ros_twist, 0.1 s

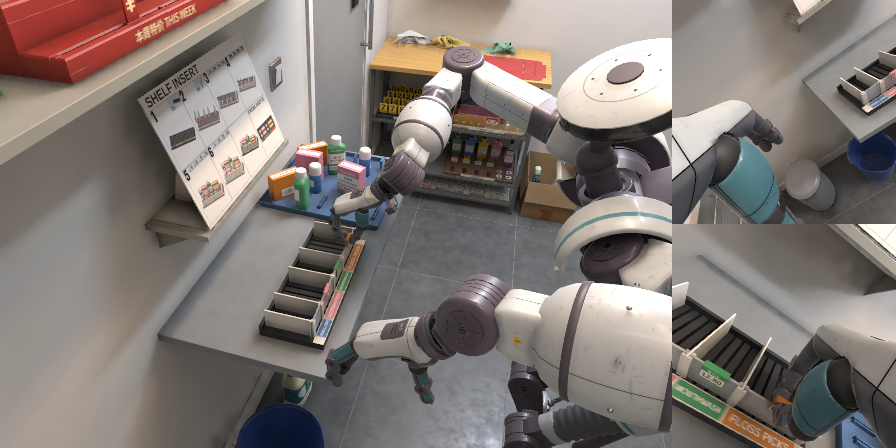R 670 -33 92, 6 -2 -100, 100 4 6, 3, tips 22 46 152, 29 69 155, 5 70 154. L 439 505 262, 0 0 -100, -100 0 0, 119, tips 22 14 152, 30 -130 154, 6 -130 154. Base. Camera 342 1014 972, 26 -75 -61, -95 -33 0

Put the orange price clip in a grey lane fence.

right_twist: {linear: {x: 0.003, y: 0.004, z: -0.025}, angular: {x: 0.00, y: 0.00, z: 0.00}}
right_gripper: {position: 0.000}
right_thumb: {thumb_x: 0.000, thumb_y: 0.000, thumb_z: 0.000}
right_index: {index_x: 0.000, index_y: 0.000, index_z: 0.000}
right_middle: {middle_x: 0.000, middle_y: 0.000, middle_z: 0.000}
left_twist: {linear: {x: 0.000, y: 0.000, z: 0.000}, angular: {x: 0.00, y: 0.00, z: 0.00}}
left_gripper: {position: 0.119}
left_thumb: {thumb_x: 0.000, thumb_y: 0.000, thumb_z: 0.000}
left_index: {index_x: 0.000, index_y: 0.000, index_z: 0.000}
left_middle: {middle_x: 0.000, middle_y: 0.000, middle_z: 0.000}
cmd_vel: {linear: {x: 0.000, y: 0.000}, angular: {z: 0.00}}
